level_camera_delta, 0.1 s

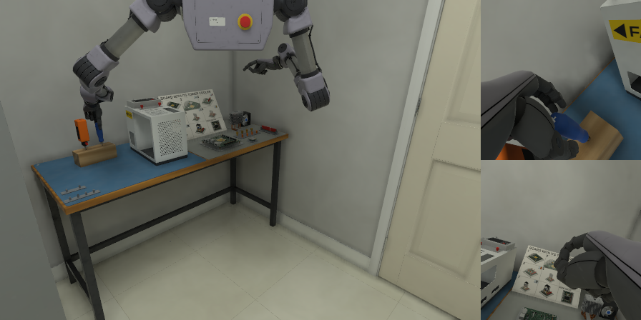R 63 187 1546, -61 79 8, -52 -47 71, 0, tips 33 78 95, 26 110 121, 5 40 64, -11 38 58, -27 36 55. L -713 422 1457, 0 100 2, 49 1 -87, 52, tips 15 -13 124, 24 -80 126, 5 -81 125, -11 -40 66, -27 -38 60. Base. Camera 1353, 0 38 92, 100 -1 0

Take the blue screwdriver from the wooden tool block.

R500500500t500500500i500500500m500500500r500500500l500499501 L500500500500500500501t500500500i500500500m500500500r500500500l500500499 B500500500
